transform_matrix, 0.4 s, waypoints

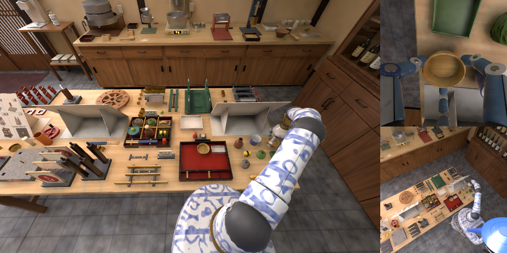R 526 -394 37, -1 -1 -100, 40 92 -1, 67, tips 0 -41 146, 36 21 146, -36 20 146. Base. Camera 17 148 825, 63 -2 -77, -3 -100 0
matrix: -0.918 0.396 -0.007 0.526 0.396 0.918 -0.006 -0.394 0.004 -0.009 -1.000 0.037; gripper: 0.067; thumb: 0.000 -0.041 0.146; index: 0.036 0.021 0.146; middle: -0.036 0.020 0.146
base: 0.000 0.000 0.000

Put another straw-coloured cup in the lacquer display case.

matrix: -0.918 0.396 -0.007 0.524 0.396 0.918 -0.006 -0.358 0.004 -0.008 -1.000 0.114; gripper: 0.053; thumb: 0.000 -0.033 0.145; index: 0.026 0.015 0.144; middle: -0.025 0.014 0.144
base: 0.000 0.001 0.000
